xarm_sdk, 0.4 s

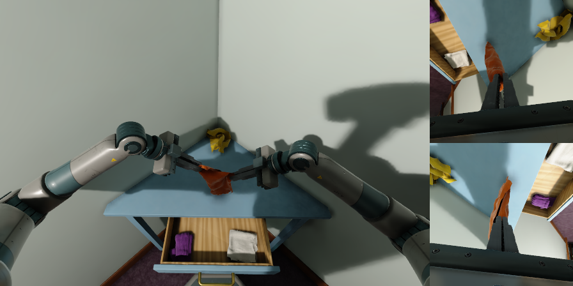R 486 -71 1004, 18 66 -73, -98 9 -16, 2. L 507 63 1041, 18 -60 -78, 97 -1 23, 9. Base. Head 0 49. Camera 133 0 1597, 66 0 -75, 0 -100 0
right.set_servo_cartesian([486.4, -71.4, 1004.5, -167.4, 41.7, -86.8])
right.set_gripper_position(12)
left.set_servo_cartesian([507.5, 63.0, 1040.7, 163.3, 35.7, 79.7])
left.set_gripper_position(58)
base.move(0.0, 0.0, 0.0)
head.move(0.0, 48.6)

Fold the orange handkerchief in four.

right.set_servo_cartesian([499.5, -60.2, 1050.0, -161.3, 28.8, -82.8])
right.set_gripper_position(0)
left.set_servo_cartesian([498.5, 76.3, 1005.6, 166.9, 49.7, 83.7])
left.set_gripper_position(36)
base.move(0.0, -0.1, 0.0)
